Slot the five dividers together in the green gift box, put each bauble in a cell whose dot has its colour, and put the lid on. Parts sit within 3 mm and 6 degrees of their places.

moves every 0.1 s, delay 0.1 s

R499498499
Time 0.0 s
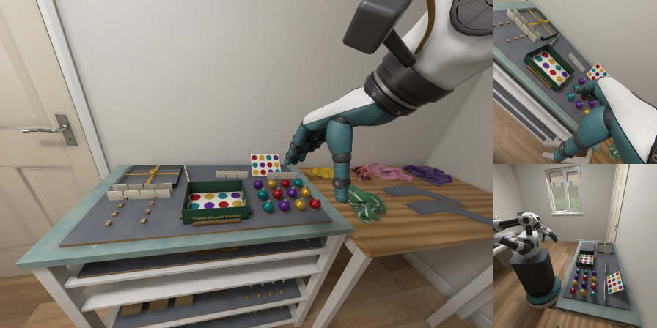C527 R530529310500600500462500592096t515488623i521606624m504606625r487607622l472604602e595491233 E477515

R499497498
R499493498e503497500
R500488497501500500500e503491499
R500482497e504483499
R500478497e504478499
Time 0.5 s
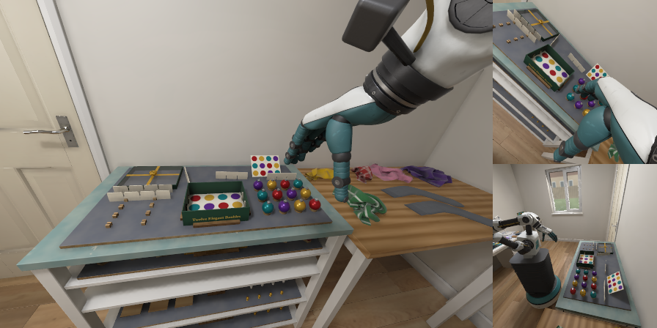C526 R529529311500600500462500592096t515488623i521606624m504606625r487607622l472604602e595491233 E477515

R499474498e502473499
R499471498e500472498
R499470499e500472498
R499473499e501473499
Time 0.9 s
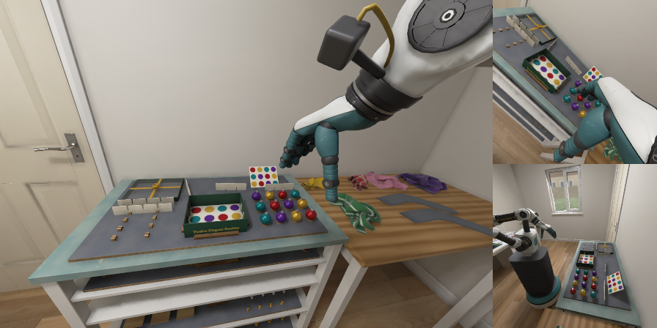C524 R527530316500600500461500592096t515488623i521606624m504606625r487607622l472604602e592491237 E477515

R499475499e502474500
R499475499e502474500
R499476499e502475500
R499476499e502475500
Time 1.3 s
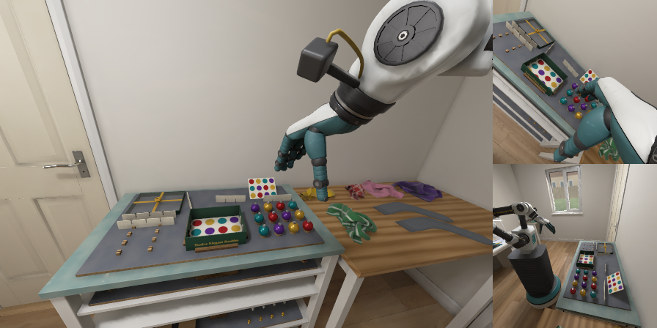C522 R525531320500600500461499592096t515488623i521606624m504606625r487607622l472604602e589491241 E477515

R499478500e503476501
R499475499e503476500
R499475498501500501500e504477499
R500473496e506478496
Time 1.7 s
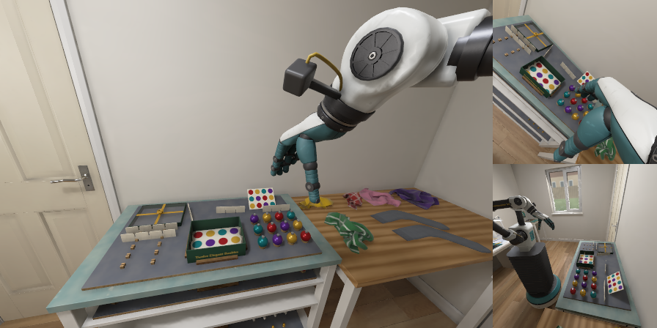C520 R523532325500600500461500592096t515488623i521606624m504606625r487607622l472604602e587491245 E477515

R501470494502500501500e506478494
R502470494e506478494
R501468493502500500500e506478493
R501470494502500500500e506478494
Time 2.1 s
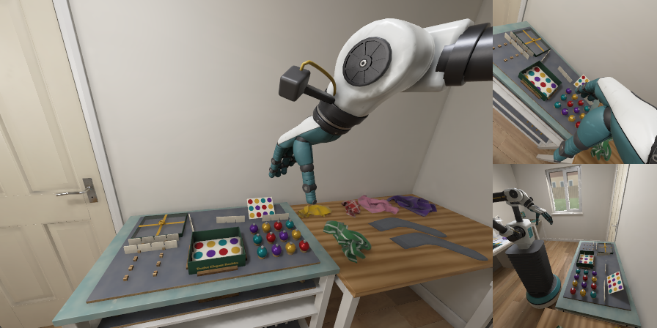C518 R522532327499600502461497592096t515488623i521606624m504606625r487607622l472604602e587492246 E477515

R501469494502500501500e506478494
R501470495e506478496
R500470495501500501500e506478496
R500469496e504477496
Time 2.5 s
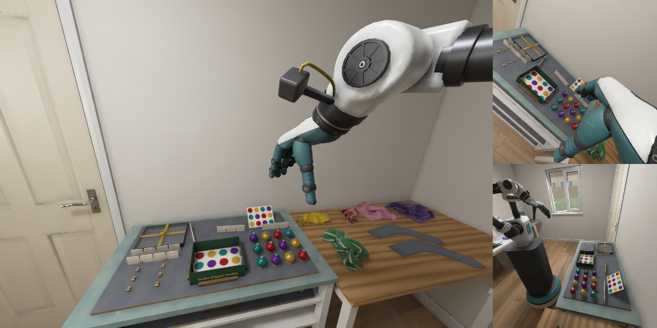C517 R522531328498600505461495592096t515488623i521606624m504606625r487607622l472604602e587492246 E477515

R500471496501500500500e505478496
R500472497501500500500e505478497
R499474497e505478498
R499472498501500500500e505478498
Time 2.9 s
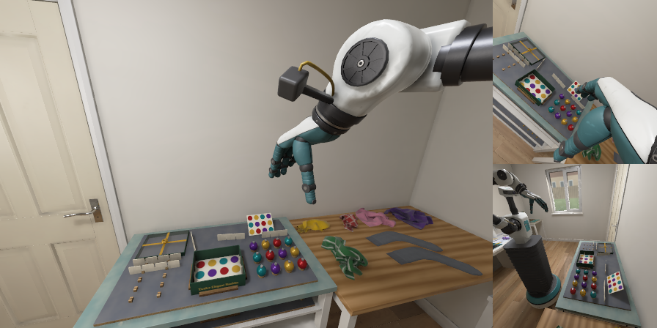C516 R522529328497600506461493592096t515488623i521606624m504606625r487607622l472604602e586493246 E477515

R499473498501500500500e504478499
R499475499e505479500
R499479499e506480501
R498484499e507483503
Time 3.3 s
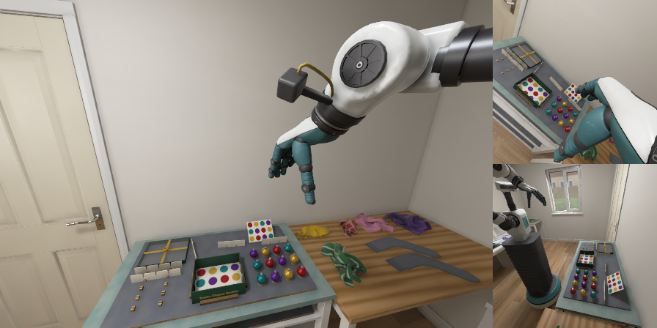C515 R521529329497600507461492592096t515488623i521606624m504606625r487607622l472604602e586494246 E477515

R498489500e506490502
Re504497502
hold
hold
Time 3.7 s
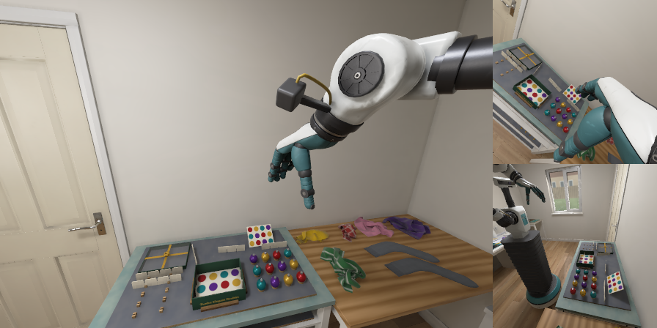C515 R521531329497600507461492592096t515488623i521606624m504606625r487607622l472604602e587495247 E477515

hold
hold
hold
E496507
E483530
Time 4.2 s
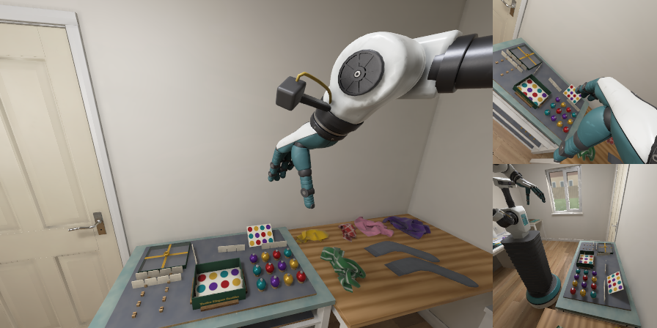C515 R521531329497600507461492592096t515488623i521606624m504606625r487607622l472604602e587494247 E477515

E465562
E448593
E439609
E442605
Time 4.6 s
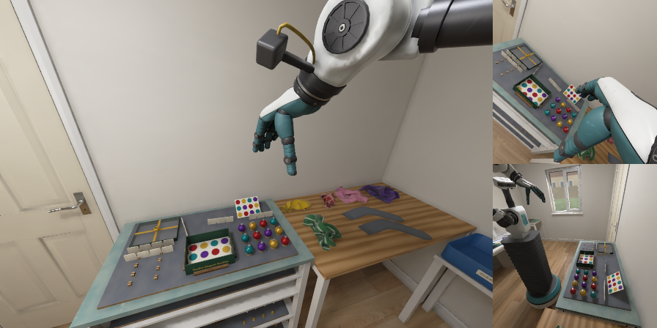C526 R510526332496600507451492587096t515488623i521606624m504606625r487607622l472604602e584490257 E471526

E456580
hold
hold
hold
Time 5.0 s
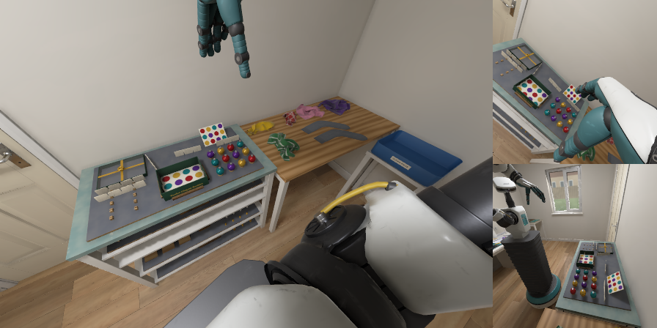C547 R489518336495600506435492575096t515488623i521606624m504606625r487607622l472604602e576482278 E459547

hold
hold
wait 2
B502499504
B507498514
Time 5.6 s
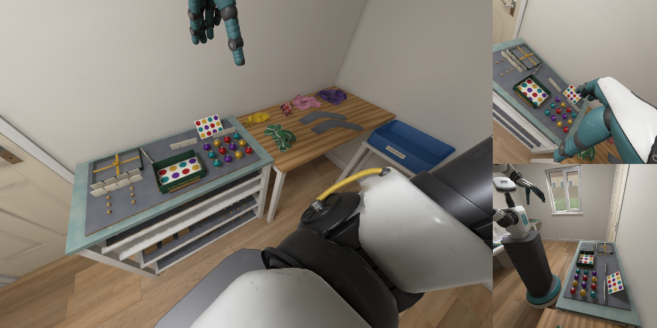C549 R487518336495600506434492574096t515488623i521606624m504606625r487607622l472604602e575482280 E458549

R498499501500500500500 B515496529
B524494545
B531492558
B537492568
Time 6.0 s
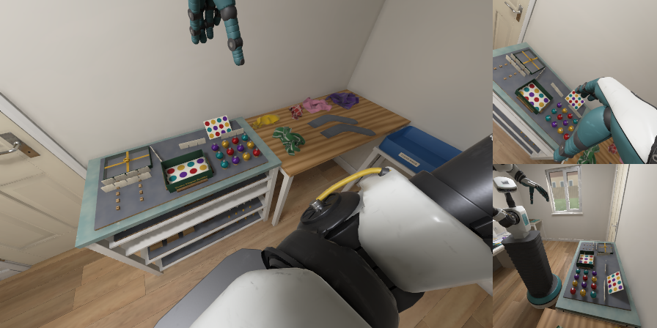C549 R487517337494600506434491574096t515488623i521606624m504606625r487607622l472604602e574482283 E458549

B539491573
B540491575
B539491574
R499497495 B537492569
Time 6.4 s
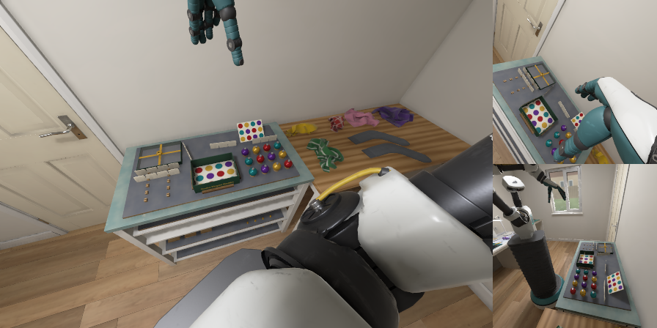C549 R487518337495600505434492574096t515488623i521606624m504606625r487607622l472604602e575481279 E458549

B531493560
B525494547
B517496533
B509498517
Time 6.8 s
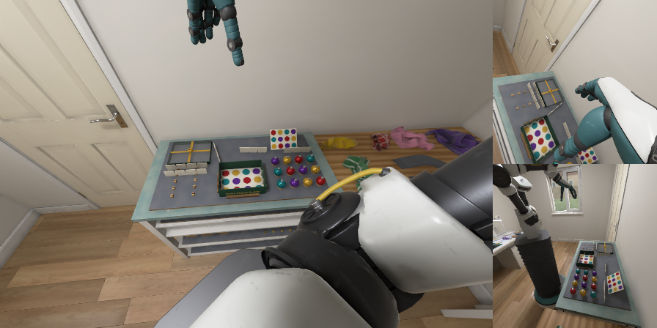C549 R487518336495600505434493574096t515488623i521606624m504606625r487607622l472604602e576481278 E458549

hold
hold
hold
hold
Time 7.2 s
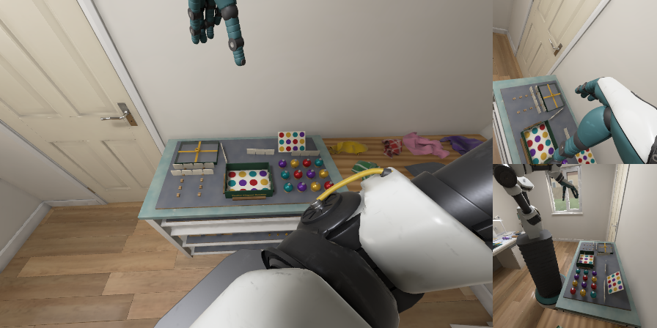C549 R487518336495600506434492574096t515488623i521606624m504606625r487607622l472604602e577482278 E458549

hold
hold
hold
hold
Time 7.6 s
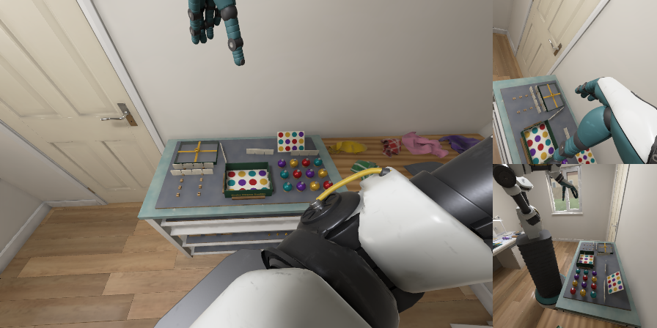C549 R487518337495600506434492574096t515488623i521606624m504606625r487607622l472604602e575482280 E458549

hold
hold
Rr500497501
Ri501500500m501500500r500476499l501488505
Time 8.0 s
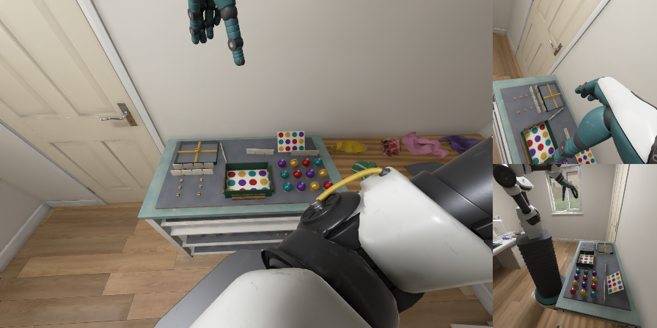C549 R487517336495600506434492574096t515488623i521606624m504606625r487607622l472604602e575482280 E458549

Ri502500500m502500500r501442481l505457504
Ri502500500r502440455l507437481
R498499500r502462451l505450456
Rr501489467l503478458
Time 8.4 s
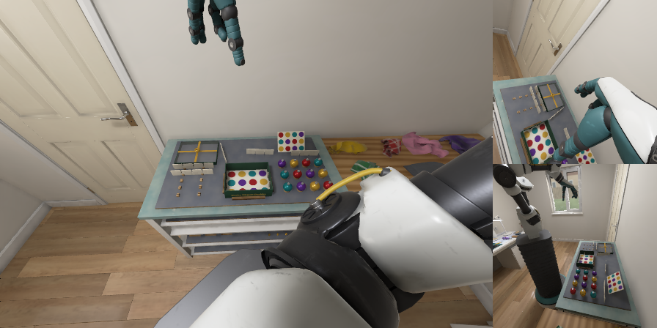C549 R487518336495600506434492574096t515488623i523605624m506606625r488551603l476561605e576482280 E458549

Rr501499488l501498477
Rl500501491
Rr501500498l500501496
Rr500500498
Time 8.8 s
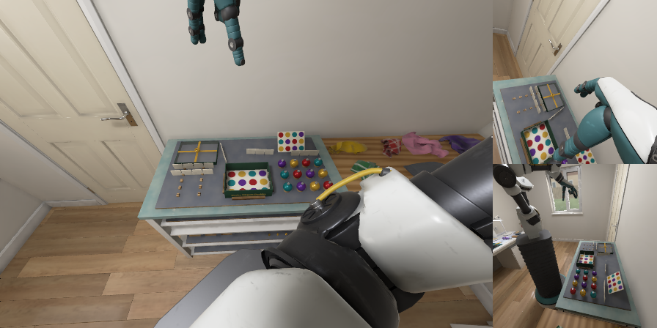C549 R487518336495600506434492574096t515488623i523606624m506606625r490540570l479539562e576482280 E458549

R497499500499500501500r500501496
R497498501499500502500l500500499
R497498501498500503500r500500498
R496497502497501504500
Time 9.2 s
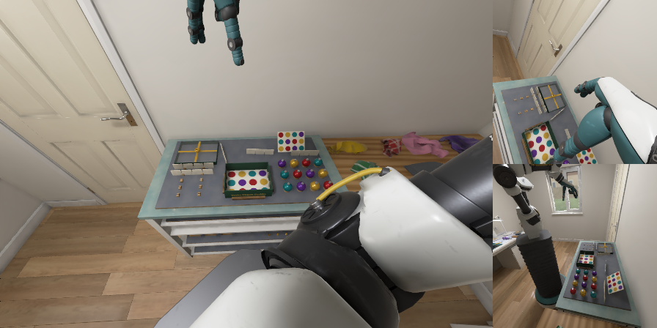C549 R487518337493600505434492574096t515488623i523606624m506606625r490540566l478539560e576482280 E458549

R496497502496501505500
R495497503495501506500
R495497504495501507500
R494496505494501509500
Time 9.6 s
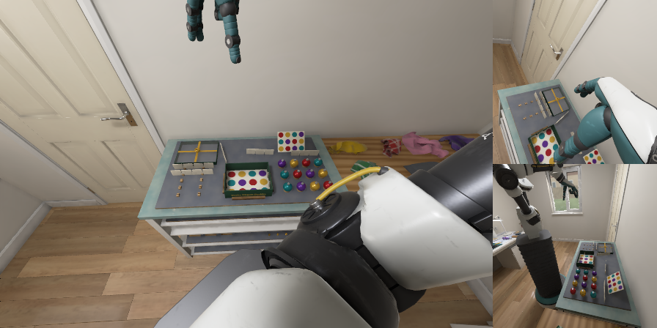C549 R486517338486599500435491576096t515488623i523606624m506606625r490540566l478539559e577484283 E458549

R494496505493501510500
R494495506492501510500
R494495507491502511500
R494495507491502512500
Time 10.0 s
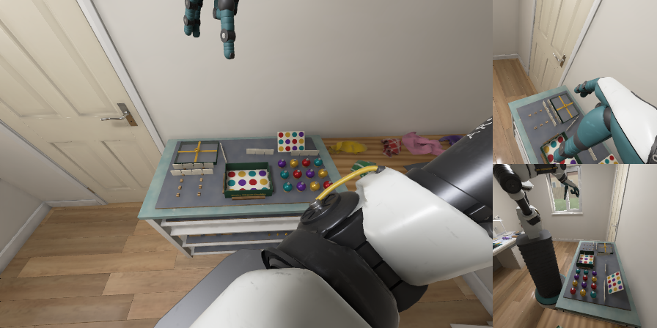C549 R484515339473596491438490577096t515488623i523606624m506606625r490540566l478539559e580488289 E458549

R494495508489502513500
R495494510488502513500
R495494511487503514500
R495494512487503515500
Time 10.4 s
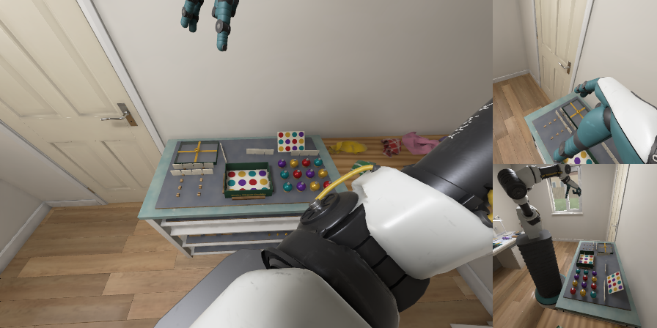C549 R482513342457588478441491581096t515488623i523606624m506606625r490540566l478539559e584495297 E458549

R496494513485503516500
R497495515484503516500
R497496517483503516500
R498497519482503516500
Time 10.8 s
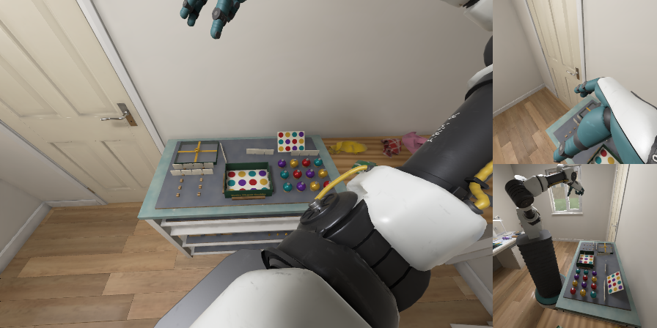C549 R480511347439571464446496584096t515488623i523606624m506606625r490540566l478539559e587505306 E458549

R498497520480503517500
R500498522479504518500
R500500524478504518500
R502503525477503518500
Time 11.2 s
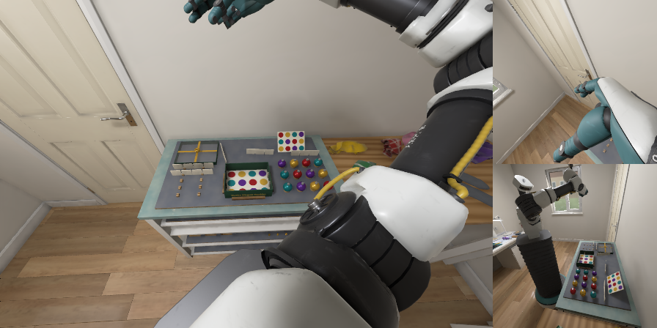C549 R480510355424544452450506586096t515488623i523606624m506606625r490540566l478539559e588519315 E458549

R502505527476503518500
R503508529475503518500
R503510531473503518500
R503514532472502518500
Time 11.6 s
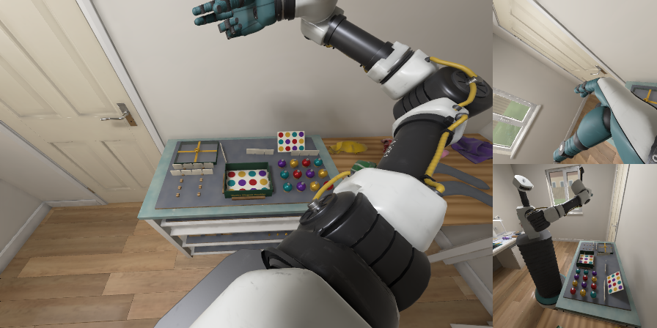C549 R481511365415508447450522584096t515488623i523606624m506606625r490540566l478539559e587537322 E458549

R504518533472502518500
R504523533471502518500e484557509
R504527533470502518500e481560507
R502531533469501518500e480558503
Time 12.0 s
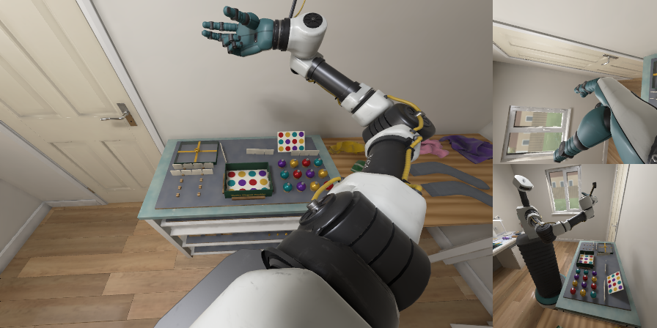C549 R483517378417468454444539573096t515488623i523606624m506606625r490540566l478539559e583556327 E458549

R501536533469501518500
R500540532468500518500
R499547530467499518500
R497552527467499518500
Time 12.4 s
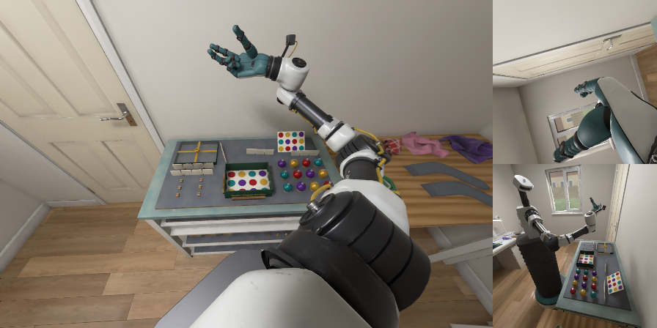C549 R485530392429434476433551554096t515488623i523606624m506606625r490540566l478539559e575578327 E458549

R495556525466499518500
R493560521466498518500
R490563517466497518500
R487567513466497518500
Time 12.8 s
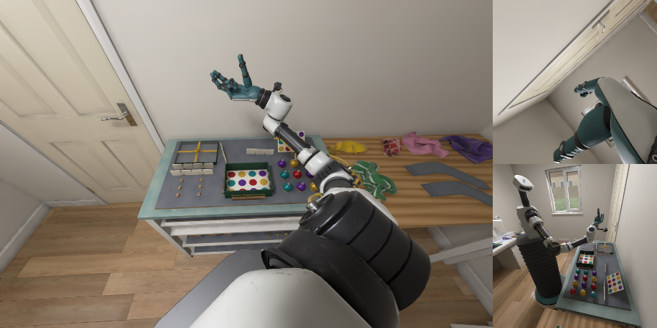C549 R484552403448415508420552529096t515488623i523606624m506606625r490540566l478539559e564597322 E458549

R483570509465497518500
R480572505464497518500
R475574504460497518500
R471570508456497518500
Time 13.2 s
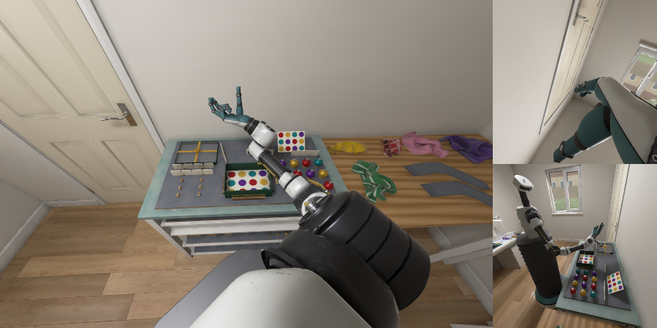C549 R478579408468417547408538504096t515488623i523606624m506606625r490540566l478539559e551613312 E458549

R470561513454498517500
R473549516456499516500
R477540516458501514500
R481534514461502514500
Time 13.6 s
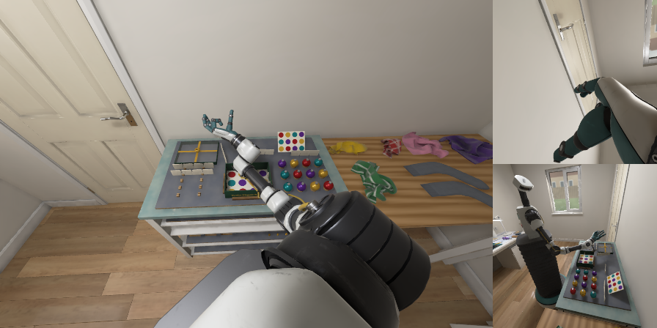C549 R469604415482451585402513487096t515488623i523606624m506606625r490540566l478539559e536621305 E458549

R482530511463504515500
R483528508464505516500
R483527505465506516500
R484524502467507516500
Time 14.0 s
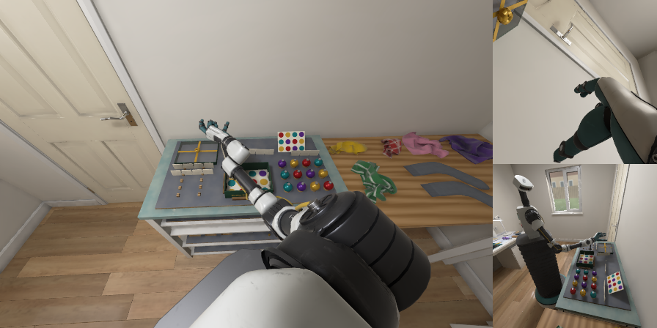C549 R462618420493495600401487492096t515488623i523606624m506606625r490540566l478539559e526622304 E458549

R484524499469509517500
R484521497470510518500
R484520495472511518500
R484517494473512517500
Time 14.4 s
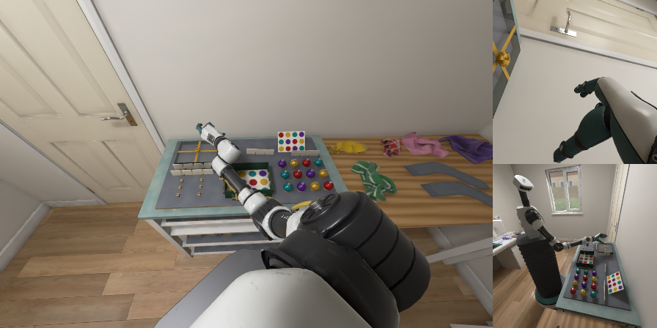C549 R457627421500530595406467510096t515488623i523606624m506606625r490540566l478539559e518621303 E458549

R484516492474513517500
R484512491475514517500
R485511490476515516500
R486508490477516515500
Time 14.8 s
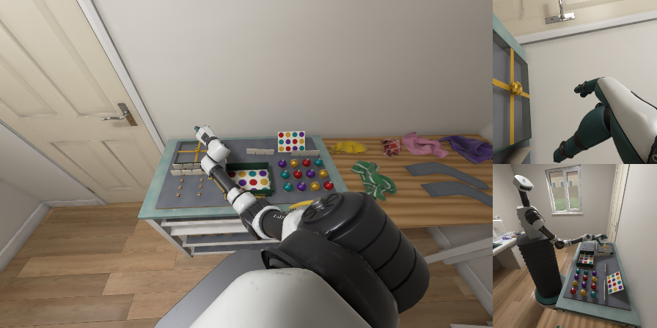C549 R451636417504564576421455542096t515488623i523606624m506606625r490540566l478539559e509620303 E458549

R487506490478517514500
R487504489479517512500
R488501489481517511500
R489499488483516509500
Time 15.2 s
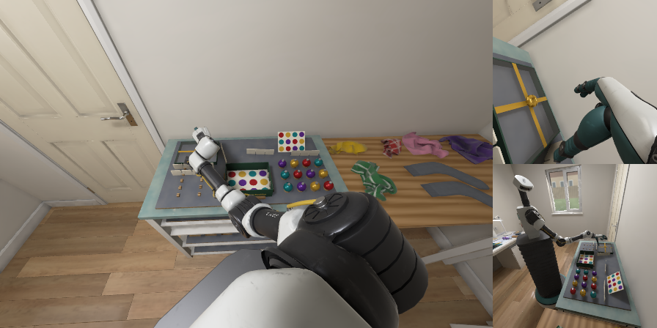C549 R446640413505584553442459570096t515488623i523606624m506606625r490540566l478539559e501616304 E458549

R491498488485515508500
R491496488486515507500
R492496488487514507500
R492495488488513506500
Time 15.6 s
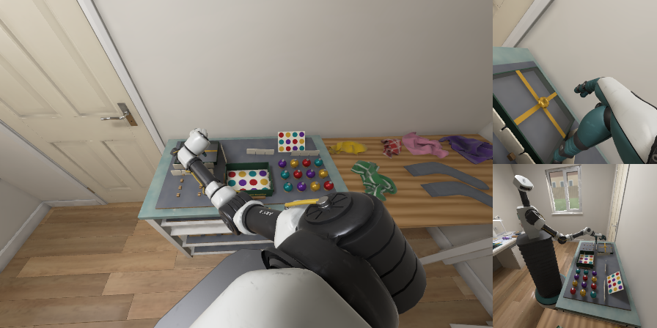C549 R442640408504594534462470587096t515488623i523606624m506606625r490540566l478539559e494613304 E458549

R493495488490512505500
R493494488491512504500
R494494488492511503500
R495494489493510503500
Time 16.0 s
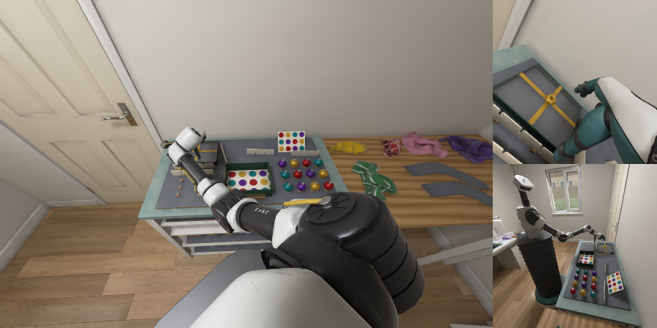C549 R440639404502598521479480596096t515488623i523606624m506606625r490540566l478539559e489609305 E458549

R496495491494508502500
R496495491494507502500
R496495492495506502500
R497495493496506502500
